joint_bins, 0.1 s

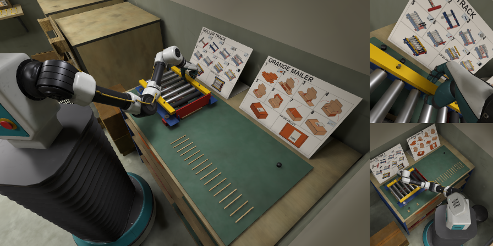R joints 29 31 80 4 -79 42, 540 -525 99, 2 0 -100, 65 -76 1, 36, tips 15 21 124, 24 72 126, 6 72 126, -10 41 61, -22 40 56. Torso joints 332. Base. Camera -436 -637 757, 68 11 -73, 10 -99 -6

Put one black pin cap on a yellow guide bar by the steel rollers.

131 130 132 130 122 127 91 128 128 128 128 128 128 128 128 128 128 128 129 129 128 130 128 128 128 128
